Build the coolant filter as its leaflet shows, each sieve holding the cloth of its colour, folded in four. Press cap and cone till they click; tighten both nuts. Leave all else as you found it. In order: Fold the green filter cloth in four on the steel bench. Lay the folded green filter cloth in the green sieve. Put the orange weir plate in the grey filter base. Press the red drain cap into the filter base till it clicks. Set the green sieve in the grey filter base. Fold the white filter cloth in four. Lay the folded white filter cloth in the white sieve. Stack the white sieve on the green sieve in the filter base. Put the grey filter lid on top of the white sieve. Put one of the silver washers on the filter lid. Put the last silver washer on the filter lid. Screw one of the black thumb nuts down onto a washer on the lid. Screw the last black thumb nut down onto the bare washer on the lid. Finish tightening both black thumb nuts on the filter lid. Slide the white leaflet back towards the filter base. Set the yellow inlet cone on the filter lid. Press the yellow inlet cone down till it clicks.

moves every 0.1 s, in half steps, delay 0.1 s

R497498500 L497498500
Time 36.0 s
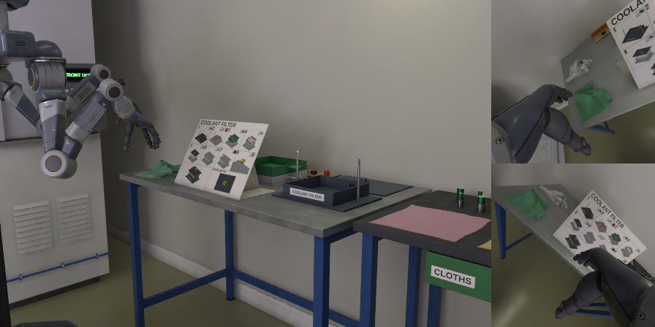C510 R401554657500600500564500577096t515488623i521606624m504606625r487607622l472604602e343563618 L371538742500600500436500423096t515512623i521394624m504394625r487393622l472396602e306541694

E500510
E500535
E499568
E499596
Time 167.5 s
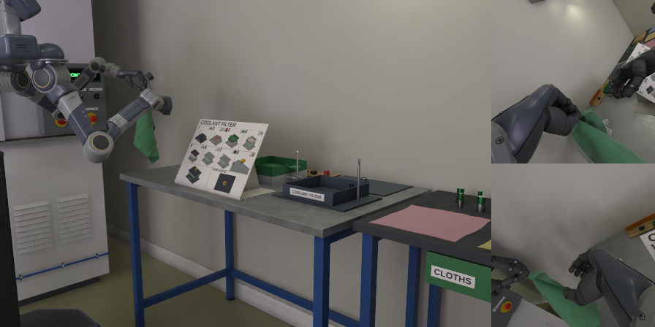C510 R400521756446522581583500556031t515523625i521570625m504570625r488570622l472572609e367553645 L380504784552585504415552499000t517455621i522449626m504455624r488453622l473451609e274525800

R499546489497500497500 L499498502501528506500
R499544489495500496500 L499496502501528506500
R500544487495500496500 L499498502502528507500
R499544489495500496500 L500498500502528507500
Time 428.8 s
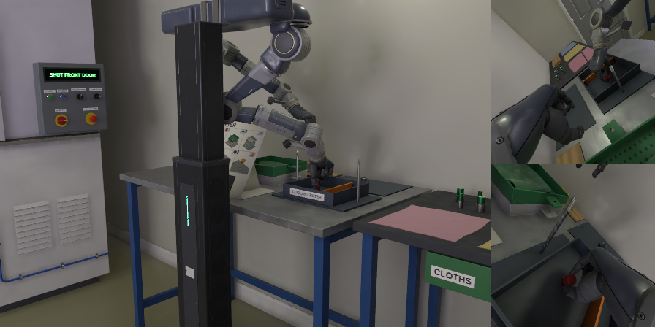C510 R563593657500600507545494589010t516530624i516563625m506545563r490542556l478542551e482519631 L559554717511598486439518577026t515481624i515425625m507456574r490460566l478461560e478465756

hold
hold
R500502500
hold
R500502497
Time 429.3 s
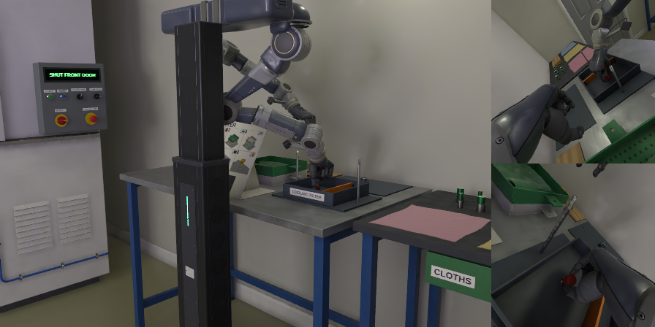C510 R563593657500600507545494589010t516530624i516563625m506545563r490542556l478542551e482519631 L559554716511598486439518577026t515481624i515425625m507456574r490460566l478461560e478465756

R500502497
R500504497t503516495i502484495r500501500
R498504499
R498506499
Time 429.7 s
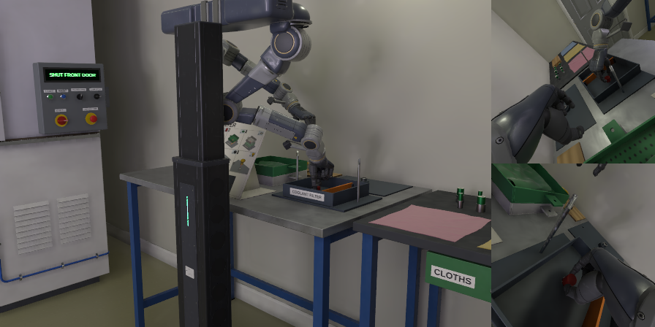C510 R563594657500600507545493589009t516530624i515563625m506545563r490542556l478542551e483519631 L559554716511598486439518577026t515481624i515425625m507456574r490460566l478461560e478465756

hold
R498508499
hold
hold
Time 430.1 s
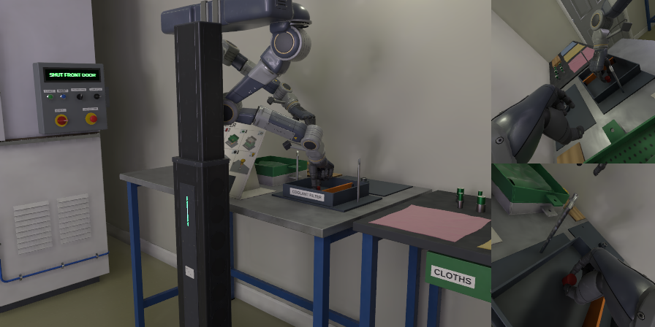C510 R563594657501600507545493589009t516530624i515563625m506545563r490543556l478542551e483519631 L559554716511598486439518577026t515481624i515425625m507456574r490460566l478461560e478465756

R500506500502500501500
hold
R498506499
hold
R498508499
R498510499
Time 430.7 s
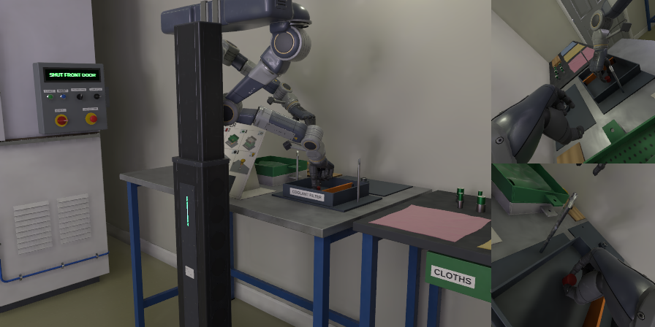C510 R563594657500600508545493589010t516529624i515563625m506545563r490543556l478542551e483520631 L559554716511598486439518577026t515481624i515425625m507456574r490460566l478461560e478465756

R498512499
R498514499
Rt501516496 L501500498
hold
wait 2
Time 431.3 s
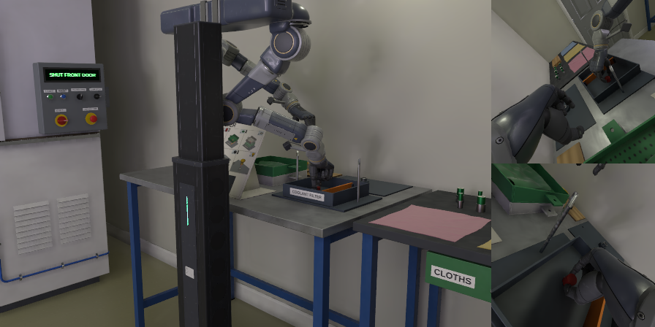C510 R563594657500600508545493589010t516529624i515563625m506545563r490543556l478542551e483520631 L559554716511598486439518577026t515481624i515425625m507456574r490460566l478461560e478465756

R498508499
R498506499
R498502499
R498500499
R498496499
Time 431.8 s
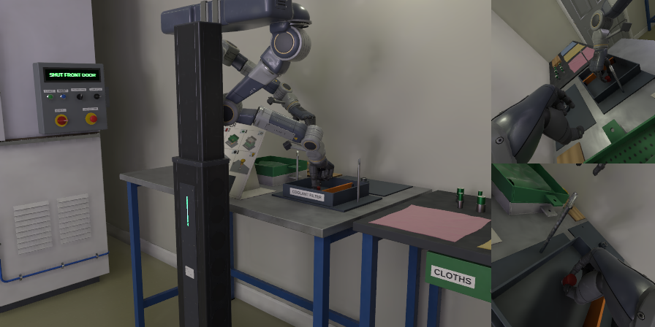C510 R563594657500600508545493589010t516529624i515563625m506545563r490543556l478542551e483520631 L559554717511598486439518577026t515481624i515425625m507456574r490460566l478461560e478465756

R498494499
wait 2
Rt501517495
hold
R498494499
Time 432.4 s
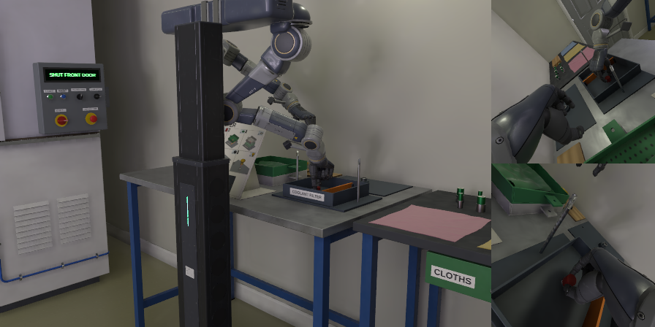C510 R563594657500600508545493589010t516529624i515563625m506545563r490543556l478542551e483520631 L559554717511598486439518577026t515481624i515425625m507456574r490460566l478461560e478465756

hold
R498494499
hold
hold
R498492499
R498490499
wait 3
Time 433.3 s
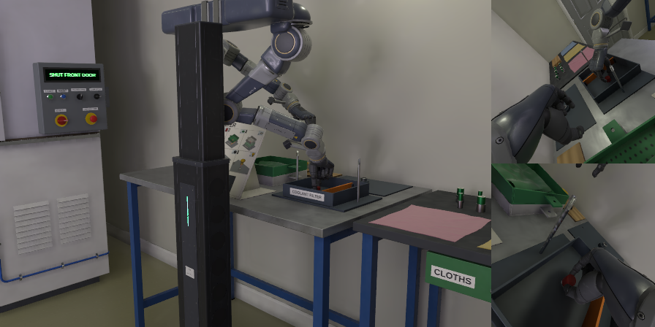C510 R563593657500600508545493589010t516529624i515563625m506545563r490543556l478542551e482519631 L559554716511598486439518577026t515481624i515425625m507456574r490460566l478461560e478465756

Rt500509498i501492498
Rt501500500i500500501
Rt500499500i500502500
Rt500498500i500503500
Rt500497499i500504499
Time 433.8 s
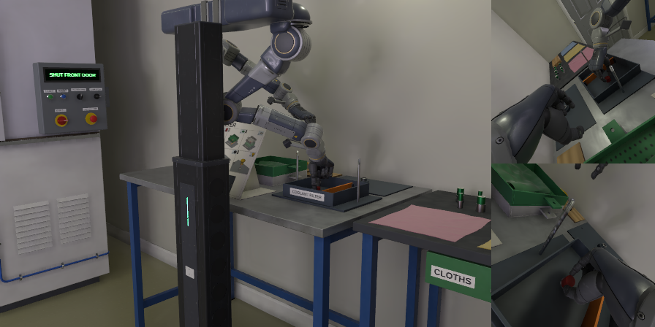C510 R563592657500600508545493589013t516527625i515564626m506545563r490543556l478542551e482519631 L559554716511598486439518577026t515481624i515425625m507456574r490460566l478461560e478465756

Rt500493500i500508500m500500502r500499502l500499501
Rt500489500i500511500m500497504r500498504l501497503
Rt499492500m500498508r500499503l501498505
Rt499495500m500499507r500499506l500499503
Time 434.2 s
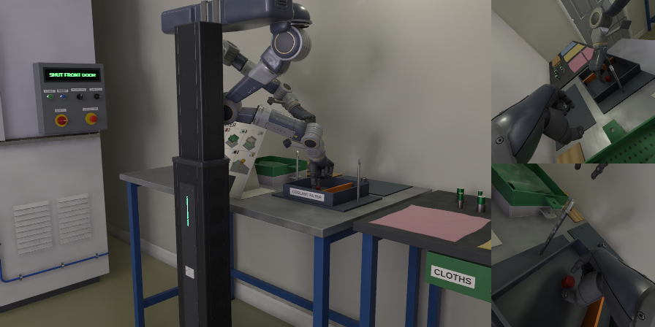C510 R563592657500600508545493589025t516519625i515574626m506543566r490541559l478540553e482519631 L559554717511598486439518577026t515481624i515425625m507456574r490460566l478461560e478465756

Ri500502500m500501506l500500502
Rm500501504r500499505l500500502
Rr500500502
Rr500500502
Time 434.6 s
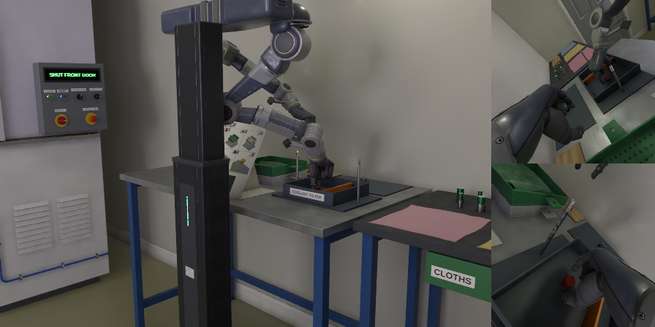C510 R563592657500600508545493589030t515516624i515577626m506543573r490540564l478539556e482519631 L559554717511598486439518577026t515481624i515425625m507456574r490460566l478461560e478465756

Rl500500502
hold
hold
Rl501500501
hold
R500502497
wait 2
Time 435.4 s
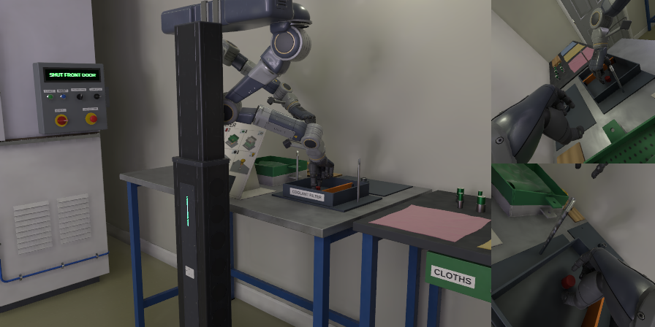C510 R563593657500600508545493589030t515516624i515577626m506543574r490541566l479539559e482519631 L559554717511598486439518577026t515481624i515425625m507456574r490460566l478461560e478465756

hold
R500476497e498492509 L482502516502500501500
R500450497e493484512 L467504535503500503500
R500442497e492482516 L460506543505498504500
R498444499e495484522 L458506543505498504500
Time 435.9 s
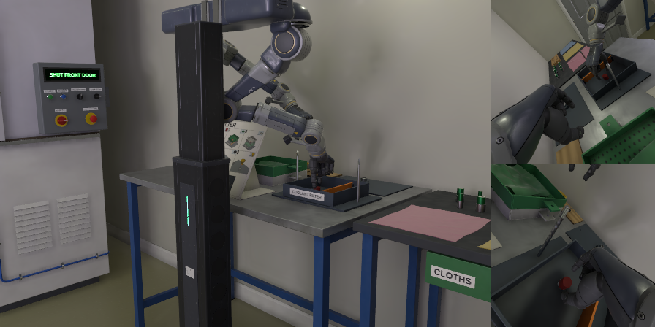C510 R563587657500600508545493589030t515516624i515577626m506543574r490541566l479539559e481517632 L556555720510599487439516578026t515481624i515425625m507456574r490460566l478461560e475464757

R504450501498496499500e501494514 L454506547505498504500
R511454506497494500500e509506505 L450508552505496504500
R513458506497492500500e514514501 L449508554505496504500
R513458506497492500500e516516500 L447508555505498504500
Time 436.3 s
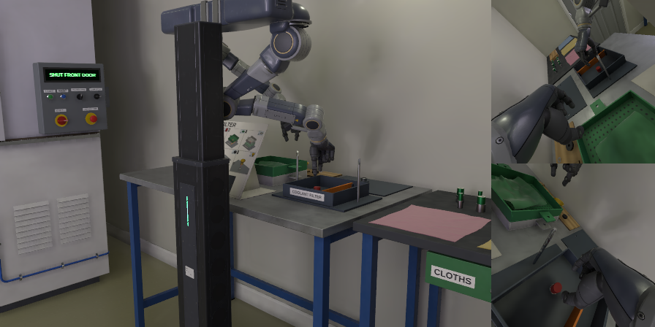C510 R564576658500600507543494590030t515516624i515577626m506543574r490541566l479539559e481516635 L545557732508599490437512576026t515481624i515425625m507456574r490460566l478461560e467463758

R514456509497492500500e518520500 L449508556505498504500
R514456509497492500500 L449508554506496505500
R512458507497494500500 L449508554506496505500
R513458506497494500500 L449506554505498504500
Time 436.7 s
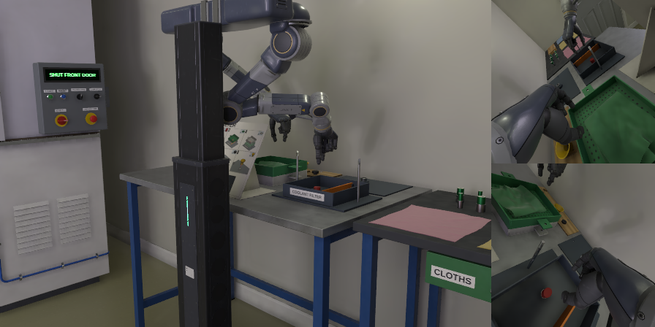C510 R567567660500600504537497593030t515516624i515577626m506543574r490541566l479539559e485520634 L534559745505600494435508575026t515481624i515425625m507456574r490460566l478461560e458462758

R513458506497492500500e533528501 L449506554503498505500e466514498
R512456507498492499500 L449508554505498507500e468518498
R512458507498492499500 L447508555506496505500
R512462504497492500500 L453506552
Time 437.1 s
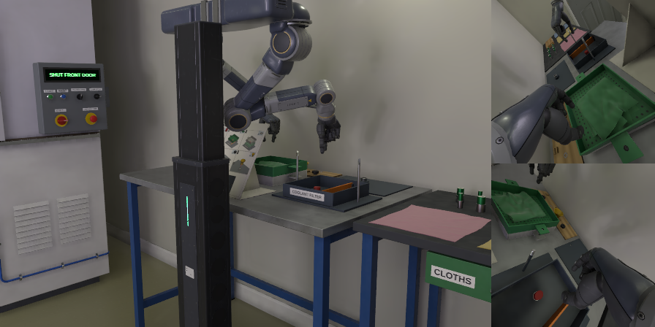C510 R570557662500600501532499595030t515516624i515577626m506543574r490541566l479539559e491525634 L522561758502600498433503574026t515481624i515425625m507456574r490460566l478461560e450464757

R507476501 L470502530503498503500
hold
L500498497
hold
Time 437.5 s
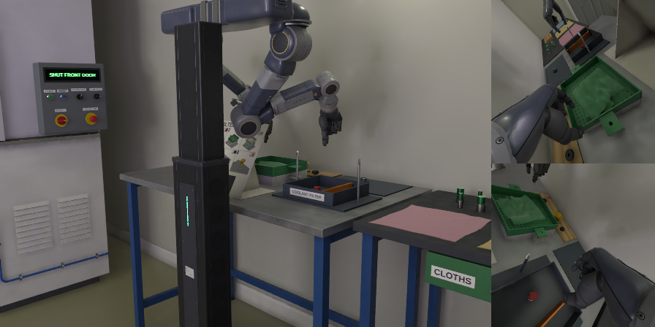C510 R572552663500600500529500596030t515516624i515577626m506543574r490541566l479539559e498530633 L516562765500600500432500573026t515481624i515425625m507456574r490460566l478461560e447465757

hold
R500500500
R499502504501496498500
R499504507501492498500e507510485
